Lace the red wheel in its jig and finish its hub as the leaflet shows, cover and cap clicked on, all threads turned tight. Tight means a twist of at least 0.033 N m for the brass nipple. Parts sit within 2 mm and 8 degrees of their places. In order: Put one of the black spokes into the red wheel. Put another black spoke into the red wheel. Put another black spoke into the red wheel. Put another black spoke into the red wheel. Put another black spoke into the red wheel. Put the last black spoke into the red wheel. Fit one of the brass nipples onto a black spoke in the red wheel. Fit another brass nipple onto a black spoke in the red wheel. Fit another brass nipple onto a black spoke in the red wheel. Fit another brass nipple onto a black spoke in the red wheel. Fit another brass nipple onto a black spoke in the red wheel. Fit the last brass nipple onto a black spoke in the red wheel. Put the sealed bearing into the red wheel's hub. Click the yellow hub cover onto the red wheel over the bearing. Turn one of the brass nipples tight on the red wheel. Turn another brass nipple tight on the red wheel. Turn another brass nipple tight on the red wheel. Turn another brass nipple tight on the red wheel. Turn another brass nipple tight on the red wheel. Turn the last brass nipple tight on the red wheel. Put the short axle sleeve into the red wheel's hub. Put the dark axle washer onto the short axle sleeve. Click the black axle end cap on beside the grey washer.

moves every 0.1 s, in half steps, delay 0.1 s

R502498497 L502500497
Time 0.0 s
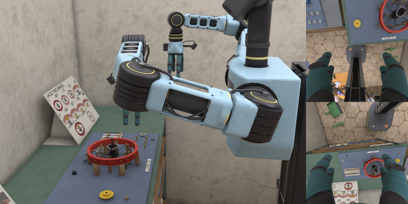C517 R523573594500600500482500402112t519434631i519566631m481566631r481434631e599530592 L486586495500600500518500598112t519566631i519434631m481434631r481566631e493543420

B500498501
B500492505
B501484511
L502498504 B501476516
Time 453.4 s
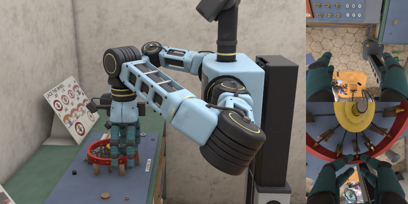C517 R474644547528596499559483579014t518485631i519514632m481514631r481486631e499555602 L484586430500600500507500600112t519566631i519434631m481434631r481566631e538561384

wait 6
R505502503499500502500
R507504504495500504500
R507508507490498508500
R507512507486496510500t500501500i500498499m500499500r500501500
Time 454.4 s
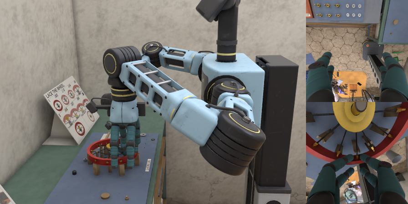C517 R474644547527596498560485579014t518485631i519514632m481514631r481486631e500555603 L484586430500600500507500600112t519566631i519434631m481434631r481566631e538561384

R508512505484494511500t500504498i500493497m500495498r500505498
R508512503485494509500t500501500i500499500m500499500r500501500
R508508503486496508500t500503499i500495499m500495499r500504499
R506504501490496505500i500497499m500497499r500503499
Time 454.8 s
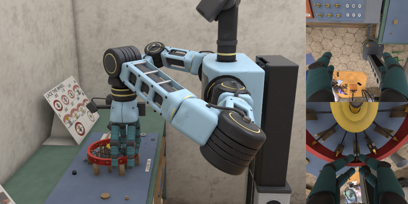C517 R475646548521597490558496582008t518487631i519511630m481512630r481488630e502556608 L484586430500600500507500600112t519566631i519434631m481434631r481566631e538561384

R506502501t500500501i500502501m500501501r500499501
R504502500t500499501i500503501r500498501
R504502500499500502500m500503501
hold
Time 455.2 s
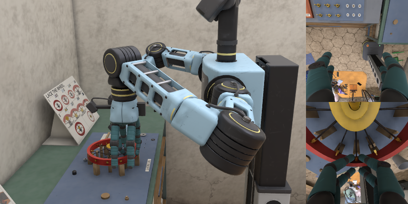C517 R475647548520597487556500583009t518487631i519512631m481512631r481488631e504557610 L484586430500600500507500600112t519566631i519434631m481434631r481566631e538561384

hold
Rt500501500i500499500m500499500r500501500
Rt500504498i500495498m500494498r500505498
Rt500501500i500499500m500499500r500501500
Rt500503499i500496499m500496499r500504499
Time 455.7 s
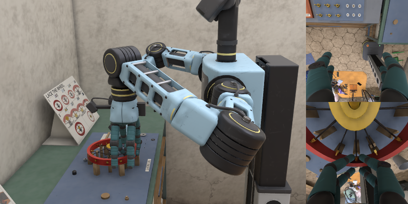C517 R476647548519597487557500582005t518489630i519510630m481510630r481490630e504557610 L484586430500600500507500600112t519566631i519434631m481434631r481566631e538561384

Ri500497499m500497499r500503499
Rt500499500i500501500m500501500r500499500
Rt500502499i500497499m500497499r500502499
hold
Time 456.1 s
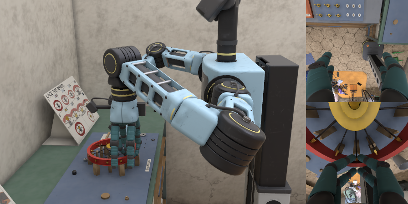C517 R476647548519597487557500582004t518489630i519509630m481509630r481491630e504557610 L484586430500600500507500600112t519566631i519434631m481434631r481566631e538561384

hold
hold
Rt500503499i500496498m500497499r500503499
Rt500507497i500489495m500490496r500510496
Rt500513494i500480489m500482490r500518490
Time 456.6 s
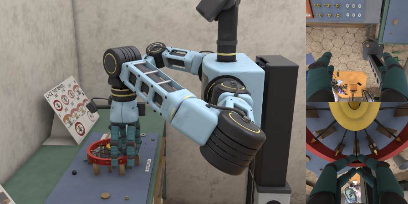C517 R476647548519597487557500582002t518490630i519508630m481507629r481492629e504557610 L484586430500600500507500600112t519566631i519434631m481434631r481566631e538561384

Rt500514493i500478488m500481489r500520489
Rm500481488
R503500502491496506500m500481489
R504500505480492513500r500519489
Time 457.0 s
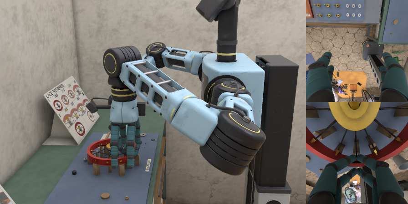C517 R476647548519597487556500583000t518492629i519507629m481505629r481494629e504557610 L484586430500600500507500600112t519566631i519434631m481434631r481566631e538561384

R506500509465486523500
R509500512454482533500
R509502512448480538500
R509504512444478541500
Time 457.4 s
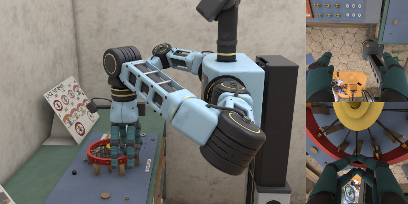C517 R476647549507594468547525584000t518492629i519507629m481505629r481494629e512560619 L484586430500600500507500600112t519566631i519434631m481434631r481566631e538561384

R507506511443478542500
R507506511443480542500
R505506510452484539500
R504504509462488531500
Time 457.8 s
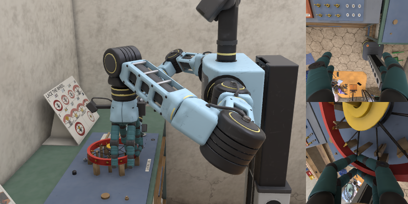C517 R477648550491576436524564573000t518492629i519507630m481505629r481494629e530570632 L484586430500600500507500600112t519566631i519434631m481434631r481566631e538561384

R501502506478492520500
hold
R500498500506502494500
R499496497519508484500
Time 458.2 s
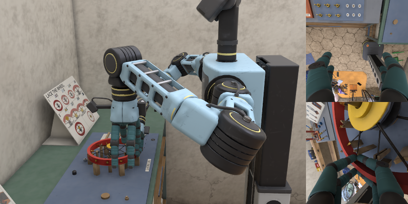C517 R477648550487570430517571568000t518492629i519507630m481505629r481494629e534572633 L485586430500600500507500600112t519566631i519434631m481434631r481566631e538561384

R499494494529512476500e454462483
R499492494533514473500
R499494497526510481500
hold
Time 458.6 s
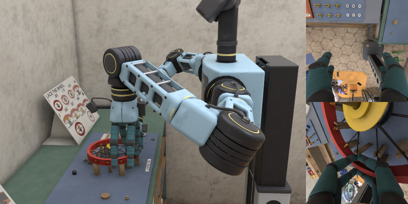C517 R476648550493581442530557576000t518492629i519507630m481505629r481494629e528568631 L484586430500600500507500600112t519566631i519434631m481434631r481566631e538561384

hold
hold
hold
hold
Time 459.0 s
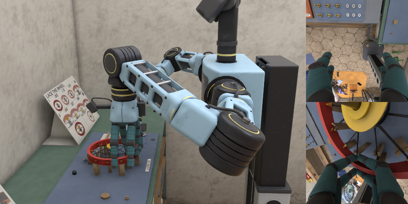C517 R476648550494583445532553578000t518492629i519507630m481505629r481494629e525565629 L484586430500600500507500600112t519566631i519434631m481434631r481566631e538561384

Rt500507497i500487494m500489495r500511495
Rt500501500i500499500m500499500r500501500
R502496501505502496500t500498500i500502500m500502500r500498500
R499492502514506490500
R497486498531512477500m500500499
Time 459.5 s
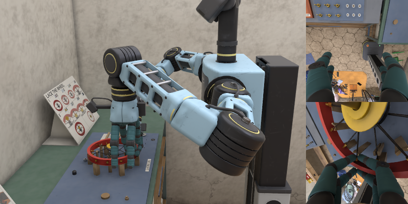C517 R476648550495584446533552579003t518491630i519509631m481507630r481492629e525565629 L484586430500600500507500600112t519566631i519434631m481434631r481566631e538561384

R493484493553520460500t500499500i500501500m500501500r500499500
R488486485576528446500i500501500m500501500r500499500
R484492481593536438500t500498501i500503501m500504501r500497501
R481498477601538436500t500499501i500502500
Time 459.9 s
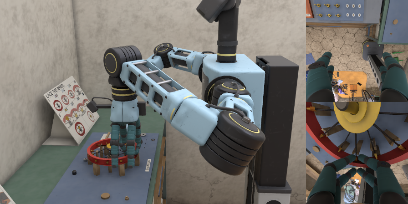C517 R475646549518597481555506583006t518489630i519511630m481508629r481491629e507557613 L484586430500600500507500600112t519566631i519434631m481434631r481566631e538561384

R485504474602538438500t500499501m500504501r500497501
R491508476593532445500i500501500m500502501r500498501
R499510483576526458500
R502512489556518471500
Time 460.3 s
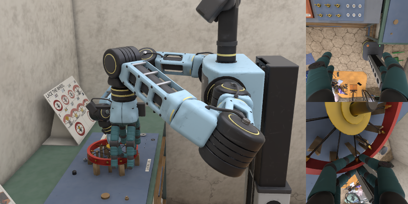C517 R473647547548585522561450561008t518488631i519512630m481512630r481490630e493560587 L484586429500600500507500600112t519566631i519434631m481434631r481566631e538561384

R505510496535510482500r500498501
R508506498520504491500t500501500i500499500m500499500r500501500
Rt500502499i500496499m500496499r500504499
R504500500
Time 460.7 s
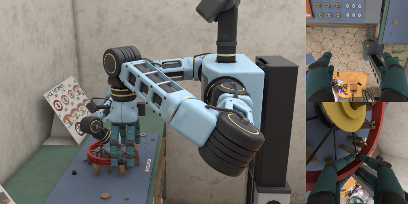C517 R474648546559573535558432545007t518489631i519512630m481511631r481489631e490568571 L484586430500600500507500600112t519566631i519434631m481434631r481566631e538561384

Rt500502499m500496499
R502500501500500500500r500502499
hold
hold
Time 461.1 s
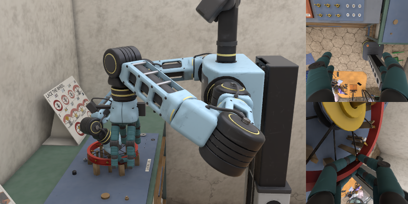C517 R474648546559573536558432544003t518490630i519509630m481508630r481492630e490569571 L484586430500600500507500600112t519566631i519434631m481434631r481566631e538561384

Ri500498499
hold
hold
Rt500501500
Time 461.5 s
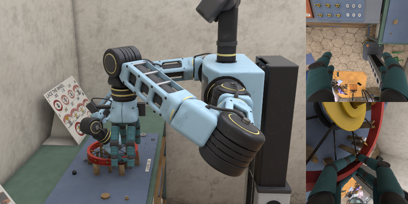C517 R474648546559573536558432544003t518490630i519509630m481507630r481492629e490569571 L484586430500600500507500600112t519566631i519434631m481434631r481566631e538561384

hold
R502500504
Rr500501500
hold
Rt500501500
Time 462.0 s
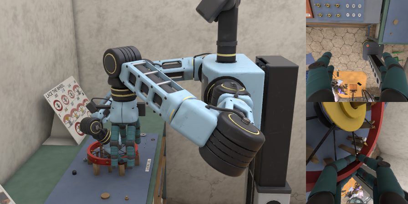C517 R474648546559573536558432544003t518490630i519509630m481507630r481492629e490569571 L484586430500600500507500600112t519566631i519434631m481434631r481566631e538561384

hold
hold
Rt500504498i500495498m500496498r500504498
Rt500506498i500492497m500492497r500507497
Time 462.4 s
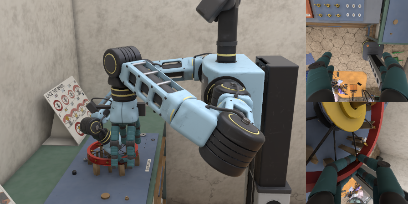C517 R474648546559573536558432544003t518490630i519509630m481507630r481493630e490569571 L484586430500600500507500600112t519566631i519434631m481434631r481566631e538561384

R503498502496500502500i500491497r500508497
R504496505486496508500m500493497
R506494506471490517500t500505498m500493497
R508494510454484525500t500506497i500490496m500492496r500508496
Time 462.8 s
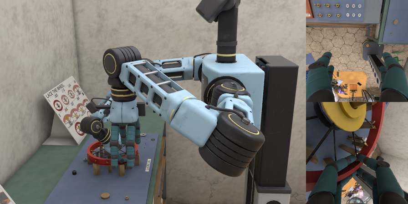C517 R474648546557574534559433546000t518492630i519508630m481506629r481494629e490568572 L484586430500600500507500600112t519566631i519434631m481434631r481566631e538561384

R510492511442480532500t500508497i500487495m500489495r500511495e524442616
R510492514435478537500t500509496i500485493m500486493r500514493e537448626
R510492514434476539500t500511495i500483491m500484492r500516492e553460634
R512494515434476542500t500513494i500481489m500482490r500518490
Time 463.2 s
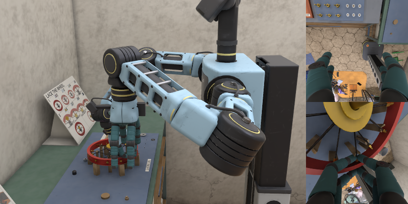C517 R475648547537592511562467572000t518492630i519507630m481506629r481494629e496557596 L484586430500600500507500600112t519566631i519434631m481434631r481566631e538560384

R511496512434476542500t500514493i500479488m500480489r500520489
R511498512434476542500m500480488
R510500514436476543500
R510502514437476545500
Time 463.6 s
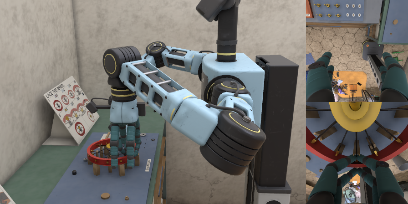C517 R475647548516597482554506584000t518492630i519507630m481505629r481495629e506557612 L484586430500600500507500600112t519566631i519434631m481434631r481566631e538561384

R510504514437476545500
R510506514437476545500
R509508512442478544500
R507508511452484539500
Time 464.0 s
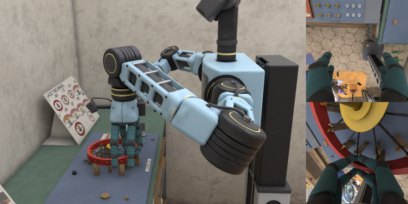C517 R476648549495583444531554578000t518492630i519507630m481505629r481495629e528567630 L484586430500600500507500600112t519566631i519434631m481434631r481566631e538561384

R504506509465490530500
hold
R503500502495500504500
R501498498511504490500
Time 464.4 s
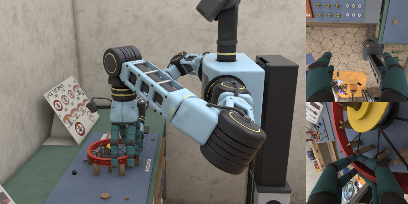C517 R477648550487570430517572568000t518492630i519507630m481505629r481495629e534572633 L484586430500600500507500600112t519566631i519434631m481434631r481566631e538561384

R500496496524508480500
R500494496533510473500e449460480
R500494496531512477500
R501496498521508485500
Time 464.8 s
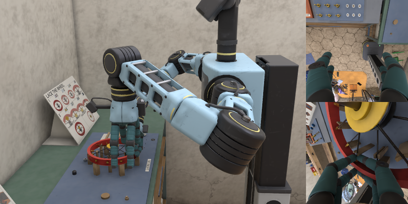C517 R476648550491578438525562574000t519492630i519507630m481505629r481495629e529568631 L484586430500600500507500600112t519566631i519434631m481434631r481566631e538561384

hold
Rt500510495i500485492m500485492r500514492
Rt500505498i500492497m500493497r500507497
Ri500492496m500492496r500507496
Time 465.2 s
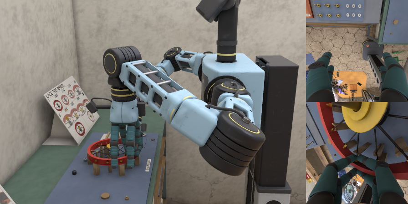C517 R476648550494583445532554578000t519492630i519507630m481505629r481495629e525565629 L484586430500600500507500600112t519566631i519434631m481434631r481566631e538561384

Rt500506497r500508496
Rt500503499i500496498m500496498r500504498
Rt500500499i500501500m500501500r500499500
Rt500498500i500502500m500502500r500498500
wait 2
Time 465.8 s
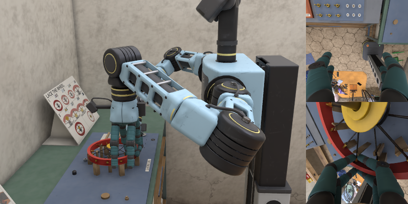C517 R476648550494583445532553578003t519490630i519509630m481508630r481492630e525565629 L484586430500600500507500600112t519566631i519434631m481434631r481566631e538561384

R502498501501502498500
R499494502509504494500
R497488501518506486500t500499500i500502500m500502500r500499500
R495484497540514470500
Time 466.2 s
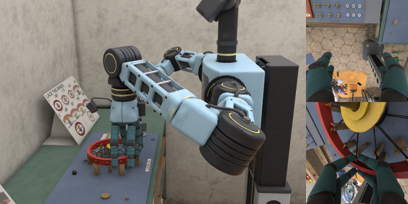C517 R476648550495584446533552579004t519489630i519509630m481508630r481492629e525565629 L484586430500600500507500600112t519566631i519434631m481434631r481566631e538561384

R490484489562524454500m500503500r500497500
R484488483584532441500t500499501i500502501m500503501r500496501
R481494477598538436500t500498501i500502501
R483500475603538437500t500499501m500502501
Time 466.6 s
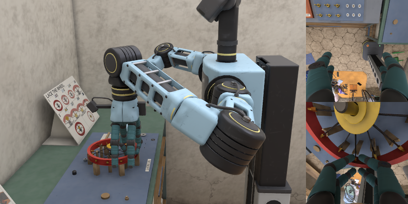C517 R475646550513596474551517584007t519488630i519511630m481511630r481490630e510558617 L484586430500600500507500600112t519566631i519434631m481434631r481566631e538561384

R487506475601536440500
R494510480587530451500r500499501
R500512486568522462500r500498501
R504514493545514476500r500495503
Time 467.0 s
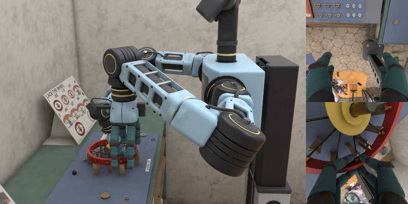C517 R473647547547586521561451562010t518487631i519513631m481512631r481491629e492561584 L484586429500600500507500600112t519566631i519434631m481434631r481566631e538561384

R507510497527508486500t500503500i500498501m500498501r500499502
R506504499516504493500t500504499i500496499m500496499r500503499
Ri500495498m500495498r500506497
Rt500501500i500499500m500499500r500501500
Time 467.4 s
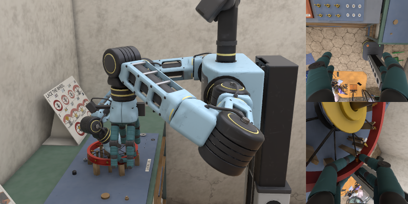C517 R474648546558573535558432545006t519489631i519511631m481511631r481488632e490568571 L484586430500600500507500600112t519566631i519434631m481434631r481566631e538561384

hold
Rr500498501
R503500502
hold
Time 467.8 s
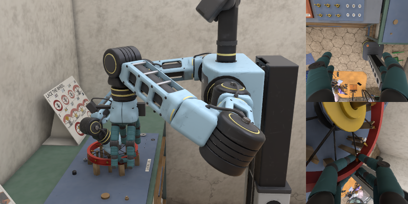C517 R474648546559573536558431544005t519490631i519511631m481510631r481490631e490569570 L484586430500600500507500600112t519566631i519434631m481434631r481566631e538561384

hold
Rt500505500i500495500m500495500r500505500
hold
Rt500500499i500499500m500495500
Rt500503498i500496498m500497499r500502499
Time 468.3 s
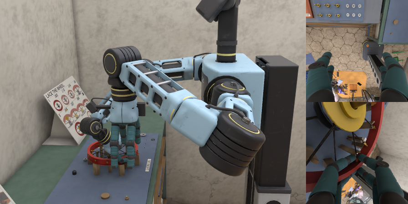C517 R474648546559573536558431544002t519491632i519509632m481507631r481492631e490569570 L484586430500600500507500600112t519566631i519434631m481434631r481566631e538561384

Rt500510495i500486493m500488494r500511494
Rt500516493i500477488m500480488r500520488
R503498502496500502500t500518491i500474485m500477485r500523486
R505498503485496509500e499478528
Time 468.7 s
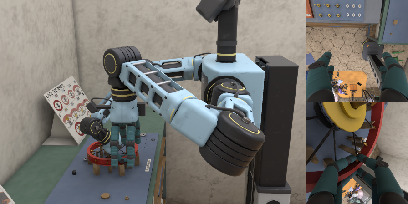C517 R474648546559573536558431544000t519492631i519508631m481505630r481494630e490569570 L484586430500600500507500600112t519566631i519434631m481434631r481566631e538561384

R506496506471492517500
R508494510454486525500e512460602
R510492511442480532500
R511492512436478538500
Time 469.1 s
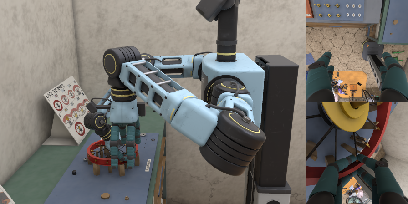C517 R474648546548584525561447559000t518493630i519508631m481505630r481494630e492562585 L484586430500600500507500600112t519566631i519434631m481434631r481566631e538560384

R510492514432476540500
R510494514432476540500
R512496515434476542500
R512498515436476543500
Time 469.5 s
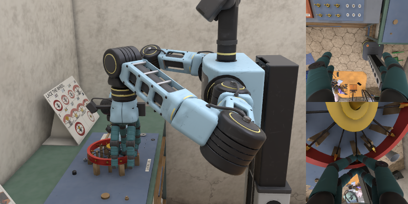C517 R475648547527596499560484579000t518493630i519508631m481505630r481494630e499558603 L484586430500600500507500600112t519566631i519434631m481434631r481566631e538560384

R512500515438476544500
R510502514438476544500
R510504514437476545500
R510506514437476545500
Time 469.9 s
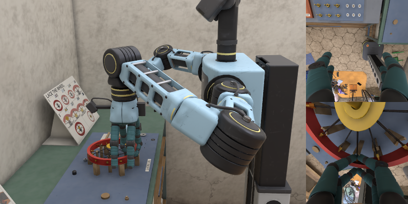C517 R476648549503592461543534583000t519493630i519508631m481505630r481494630e520564626 L484586430500600500507500600112t519566631i519434631m481434631r481566631e538561384

R508508514442478544500
R506508513452484539500
R504506509465490530500
R503504507
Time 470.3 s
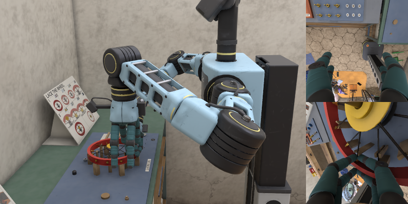C517 R477648550490575435523565572000t519493630i519508631m481505630r481494630e531570632 L484586430500600500507500600112t519566631i519434631m481434631r481566631e538560384

R502502504495498504500
R502498501514504490500
R499496497524508480500
R499494497532512475500
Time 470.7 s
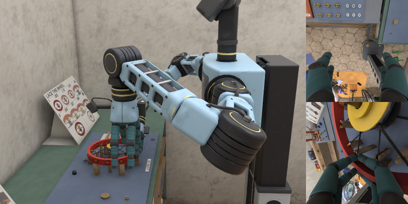C517 R477648550488571431518570569000t519493630i519508631m481505630r481494630e534572633 L484586430500600500507500600112t519566631i519434631m481434631r481566631e538560384

R499494497531512477500t500515493i500474484e452464479
R500496500521508485500
R502498501511504493500
hold
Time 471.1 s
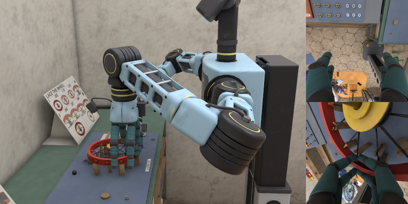C517 R476648549494583444532554578000t519493631i519508631m481505630r481494630e526566630 L484586430500600500507500600112t519566631i519434631m481434631r481566631e538561384

hold
hold
Rt500514493i500478487m500481489r500519489
Rt500506497i500490495m500492496r500508496
Rt500499500i500501500m500501500r500499500
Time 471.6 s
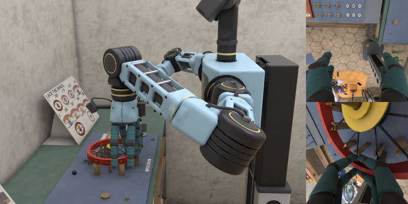C517 R476648549494584445532553578000t519493631i519507631m481505630r481494630e526566629 L484586430500600500507500600112t519566631i519434631m481434631r481566631e538561384

Rt500497500i500503500m500503500r500497500
Rt500496500i500504500m500504500r500496500
hold
hold
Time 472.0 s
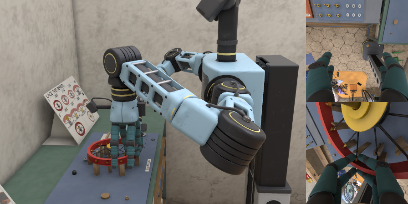C517 R477648550494584445532553578006t519489631i519511631m481508630r481491630e526566629 L484586430500600500507500600112t519566631i519434631m481434631r481566631e538561384

Rm500503500r500498500
R500498500i500501500
R499494502508504495500m500503501r500498501
R496490502518508486500t500498500i500502500m500504501r500497501
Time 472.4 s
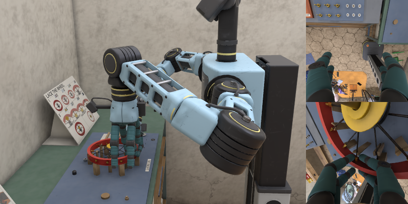C517 R476648550495584446533552579009t519488631i519512631m481511630r481489630e525566629 L484586430500600500507500600112t519566631i519434631m481434631r481566631e538561384

R495486497540516470500
R490484489562524454500
R484488483584532441500
R482492479597538435500i500499500m500499500r500501500
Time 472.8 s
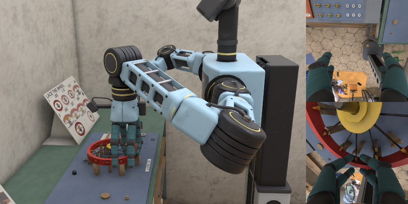C517 R475646549512596473551517584012t519486631i519514631m481514631r481486631e511560618 L484586430500600500507500600112t519566631i519434631m481434631r481566631e538561384

R484500476603538437500t500504499i500494498m500494498r500506498
R487506475602536438500t500501500i500499500m500499500r500501500
R494510480587530451500
R500512486568522462500
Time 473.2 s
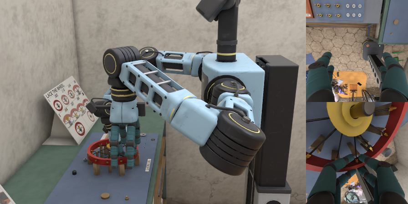C517 R473647547543588517562457566008t519487631i519511631m481512631r481491630e495560593 L484586429500600500507500600112t519566631i519434631m481434631r481566631e538561384

R504514493545514476500r500494502
R507510497528508485500t500503500i500498500m500498500r500499501
R508504498514504492500t500503499i500496499m500495499r500504499
R507502500507502497500t500503499i500495498m500495498r500506498
